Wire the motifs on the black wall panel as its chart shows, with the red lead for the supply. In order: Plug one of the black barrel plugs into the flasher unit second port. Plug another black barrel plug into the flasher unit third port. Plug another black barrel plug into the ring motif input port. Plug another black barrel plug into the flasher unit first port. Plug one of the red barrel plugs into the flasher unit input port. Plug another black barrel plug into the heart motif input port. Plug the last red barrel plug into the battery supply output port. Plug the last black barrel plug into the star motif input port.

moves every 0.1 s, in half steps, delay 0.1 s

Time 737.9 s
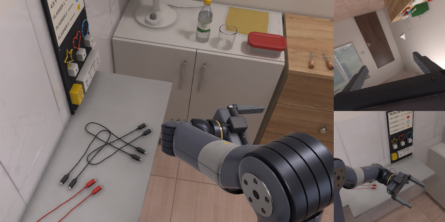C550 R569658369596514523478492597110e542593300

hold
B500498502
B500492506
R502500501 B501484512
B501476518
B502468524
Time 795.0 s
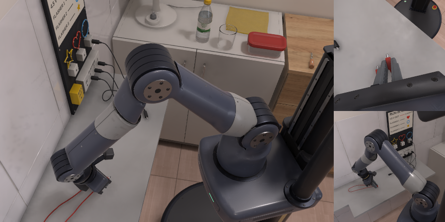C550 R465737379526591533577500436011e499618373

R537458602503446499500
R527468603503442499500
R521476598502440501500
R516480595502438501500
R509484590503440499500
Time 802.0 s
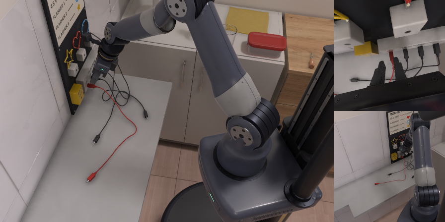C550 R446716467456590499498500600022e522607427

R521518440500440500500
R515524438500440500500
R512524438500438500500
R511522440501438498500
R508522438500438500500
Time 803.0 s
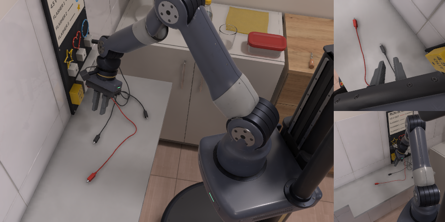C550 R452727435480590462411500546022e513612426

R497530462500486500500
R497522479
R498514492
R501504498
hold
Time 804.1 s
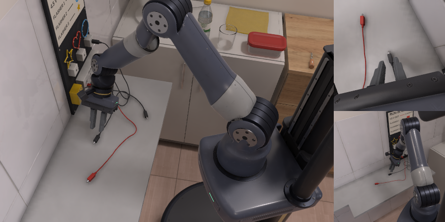C550 R451737425485590459406500534022e507617424

R496542488
R498540489
R499530494
R499518497
hold
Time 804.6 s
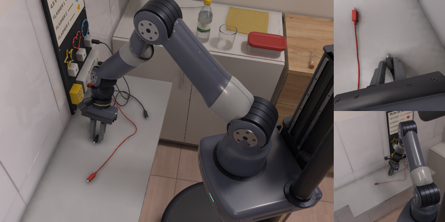C550 R450747422485590459406500534022e501623425

hold
R501502498500500500478
hold
hold
hold
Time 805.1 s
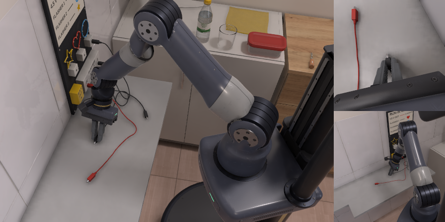C550 R450747422485590459406500534011e501623425

R500500500
R500492500
R500480500
R502462504500504500500
R505444511500510500500
R510430528500524500500
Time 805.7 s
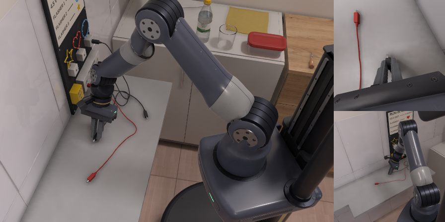C550 R450743423485590460406500535011e503621424

R513424545498540499500
R515426556497552501500
R515434563499558502500
R515442568500562500500
R514448569500562500500
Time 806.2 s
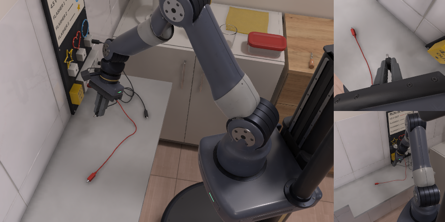C550 R453724436470590468427500569011e518607423

R512452568500560500500
R511452570500562500500
R507454572500562500500
R504452580500562500500
R497454583500556500500
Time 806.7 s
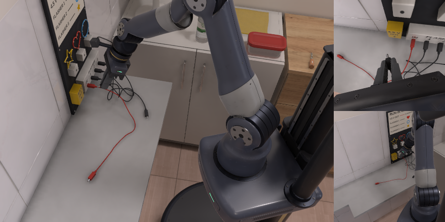C550 R456710455457590490479501598011e529600421

R489458582500548500500
R473472561500532500500
R462484542500518500500
R467494521500508500500
R478498507
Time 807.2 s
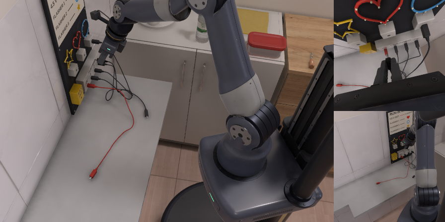C550 R450701475457590506517501598011e528602424

R489500502
R497500501502500501500
hold
hold
R501498498
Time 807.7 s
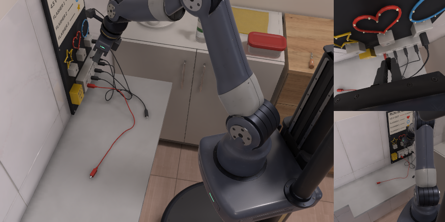C550 R447701475457590507518501598011e527602425

hold
hold
R496498507
R488498514
R484500513
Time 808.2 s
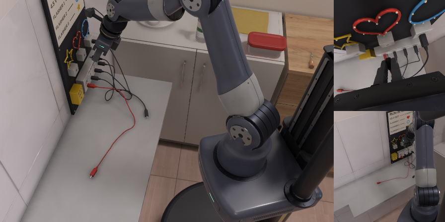C550 R446701477457590507518501598011e526603426

R483498510
R487498506
R490498501
R490500501
R492500502
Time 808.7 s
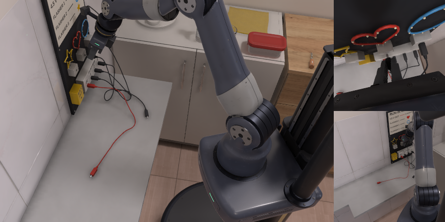C550 R443701478457590507518501598011e524605427

R489498502
R484498502
R482498502
R482498502
R482498502
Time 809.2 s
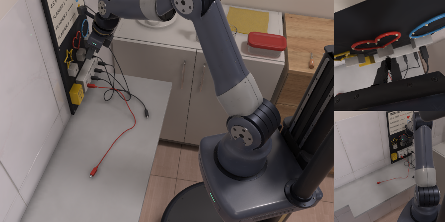C550 R441701479458590507518501598011e522606428

hold
hold
R493498500
R498498499
R501498498
R504498498
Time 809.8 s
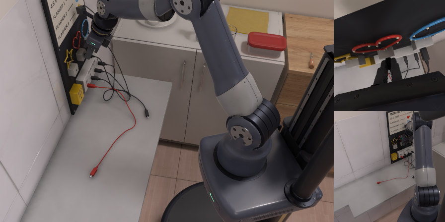C550 R440701479457590507518501598011e522607428

hold
hold
R502498497500500500511
hold
hold
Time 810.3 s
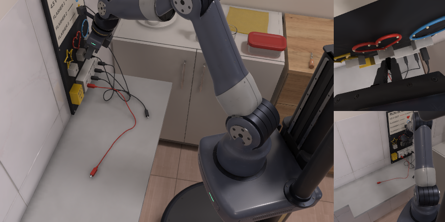C550 R440701479457590507518501598015e523606427

hold
R503494499
R507488500
R516478494500498500500
R527468485500496500500
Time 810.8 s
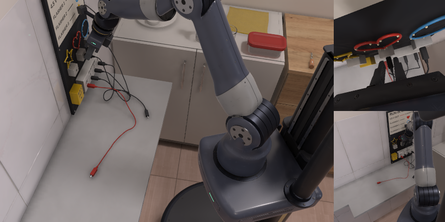C550 R441700479457590507518501598022e523606427

R535472466500490500500
R538488436500482500500
R536508406500468500500
R530524390501456498500
R523534383501448498500
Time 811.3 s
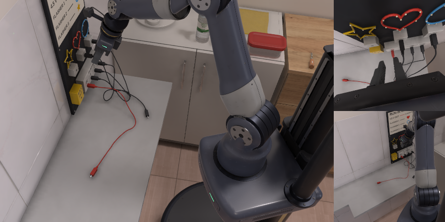C550 R449696465456590501503501600022e531598419

R516540383498442499500
R511542387498438499500
R510544389500438500500
R509542390500440500500
R507544389498438499500
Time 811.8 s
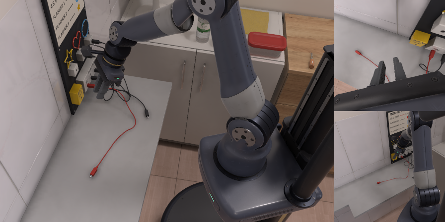C550 R454707434462590479451500587022e530597413

R504548390501440498500
R504554387500444500500
R501558397500452500500
R498560417500464500500
R496556437500476500500
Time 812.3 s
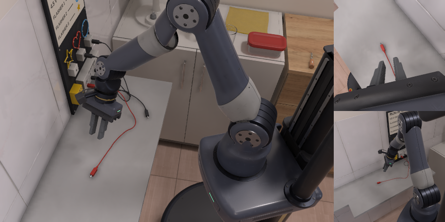C550 R455721404479590463413500549022e518602408

R496552459500486500500
R497542476499494502500
R497528486
R499514494
R501504498500500500500
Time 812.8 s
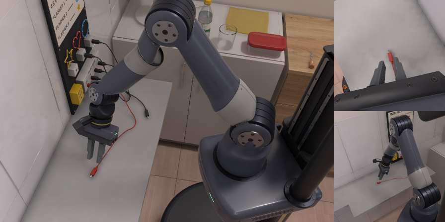C550 R454734393484590460407500538022e508609406

hold
hold
hold
R498506499
R498512496
R496524492
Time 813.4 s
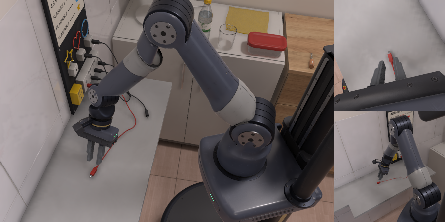C550 R454735392484590460407500538022e507610405

R495536489500502500500
R497542491
R498542492
R499530494
R499516497
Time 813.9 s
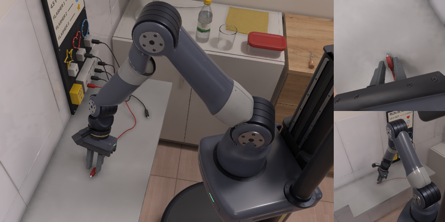C550 R452745390484590460408500538022e500616405

R501506498
hold
hold
R501502498500500500478
hold
hold
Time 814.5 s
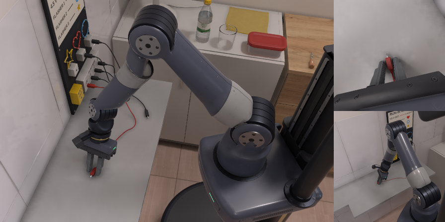C550 R452747389484590460408500538019e499618405

hold
hold
hold
R497496501
R499488502
R502472504500502500500
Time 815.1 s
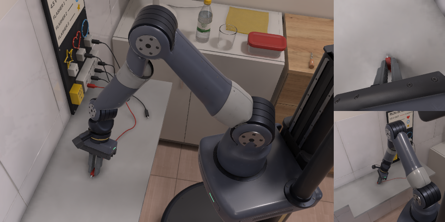C550 R452747389484590460408500538011e499618405

R504454508500506500500
R504440527500516500500
R506434555498528499500
R508438578498542499500
R510450593500554500500
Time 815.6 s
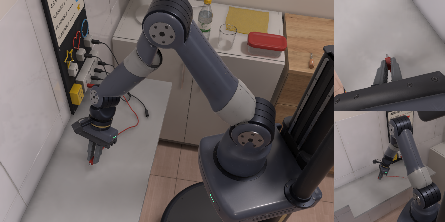C550 R453734396479590462413500549011e508609407

R506460598500560500500
R505466597500564500500
R502468593500564500500
R501468592500564500500
R498468593500562500500
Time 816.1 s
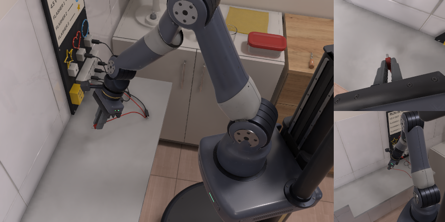C550 R454722424461590481459501591011e523600413

R492464598502562501500
R482482591502558501500
R470518576500550500500
R463546555500538500500
R468554529500522500500
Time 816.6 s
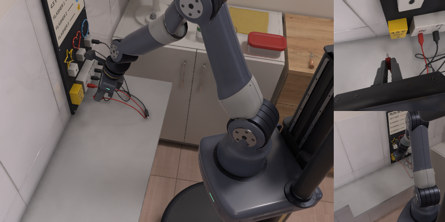C550 R450719446457590502507501600011e523602417

R478546512500510500500
R486530503502504501500
R493516500
R498504499
R501500498
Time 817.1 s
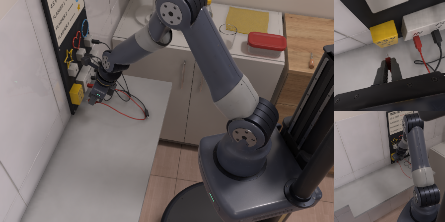C550 R444729451457590507518501598011e514609421

hold
hold
R496500507
R490502515
R487502515
R486498510
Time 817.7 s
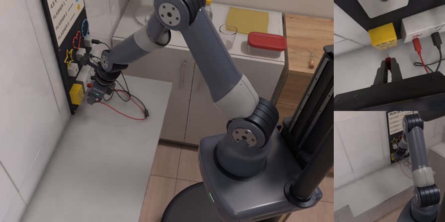C550 R443730452457590507518501598011e513610422

R488498507
R492500502
R492498502
R490498501
R487498501
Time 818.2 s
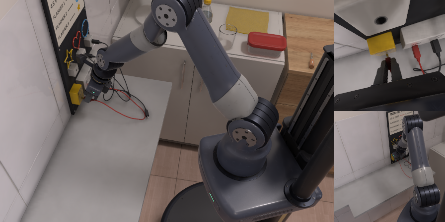C550 R440730454457590507518501598011e512612423

R484498502
R481500504
R479500503
hold
R487500501
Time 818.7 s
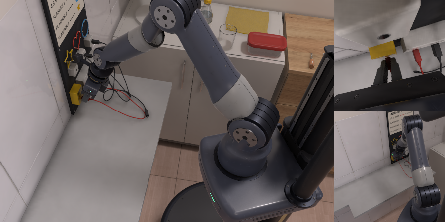C550 R437730455458591507518501598011e510613423

hold
hold
R493500500
R497500501
R501500498
R503500499
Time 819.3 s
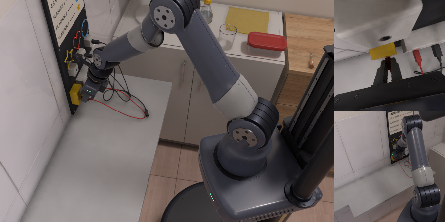C550 R437730455458590507518501598011e511613423

hold
hold
hold
R504500498
hold
hold
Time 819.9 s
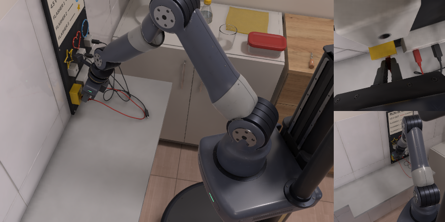C550 R437730455457590507518501598011e511612423

R506500499498500499511
hold
hold
hold
R501494498
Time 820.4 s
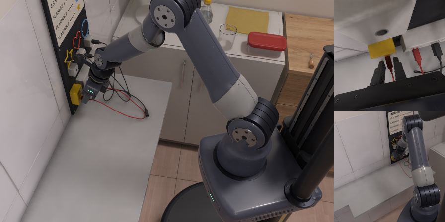C550 R438730455457590507518501598022e511612423

R504486498
R508474498500498500500
R513460499500494500500
R518442498501484498500
R526426498501472498500
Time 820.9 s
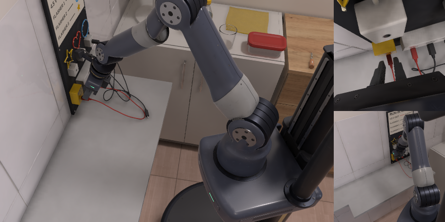C550 R440723454457590505514501599022e514609422

R534422499500458500500
R545428501500446500500
R555442504500442500500
R563462506501442498500
R565476507501442498500
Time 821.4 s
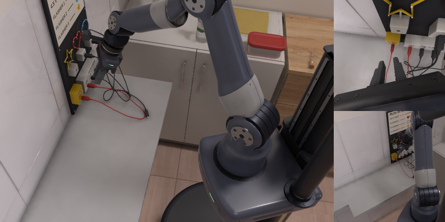C550 R452705455459590487470500595022e528600421

R568484510499440497500
R567492509499440497500
R568498510500438500500
R565506510500440500500
R564518509501440498500
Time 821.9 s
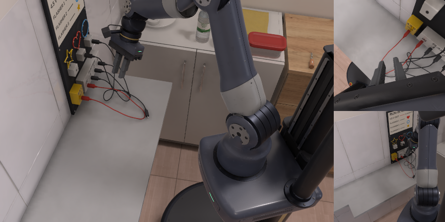C550 R472702458475590465419500559022e534600427

R562530508501440498500
R556538506501442498500
R553550504501440498500
R547562502500442500500
R537572498500446500500
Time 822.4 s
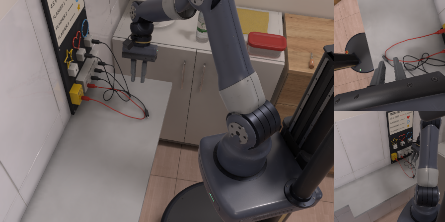C550 R487715459498591458400500506022e530606435

R529578493503452499500
R521574490503464499500
R511562491500478500500
R506546492500488500500
R503528495
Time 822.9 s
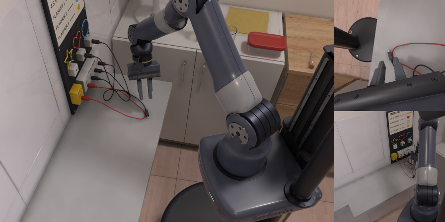C550 R492732458510591459403500477022e523614440

R502514497
R501506498
hold
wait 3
R498498499
hold
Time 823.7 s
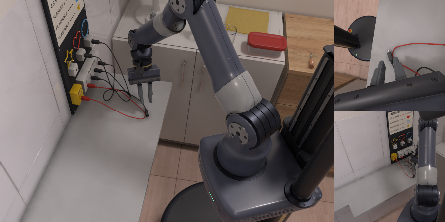C550 R492735457510591460403500476022e522616441

hold
R501498498
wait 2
R503500495500500500518
R507502490
R506502487
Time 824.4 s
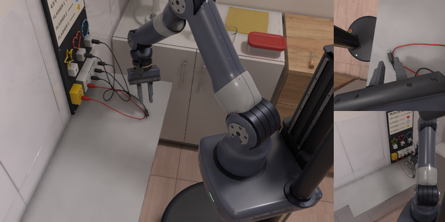C550 R492735456510591460403500476029e522615441

R507504486
R511508481
R515510474
R516512472
R516516472
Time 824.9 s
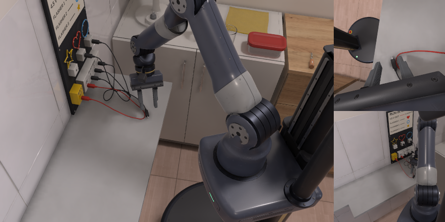C550 R495737451510591460403500476040e522614439

R514520476
R513522477502500501500
R509528482
R504530491
R493524503
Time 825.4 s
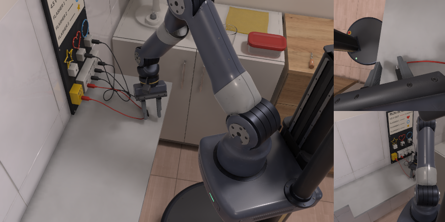C550 R498744445510591460403500476040e521615439

R486514514
R483506522
R482502524
R484500523
R489500519
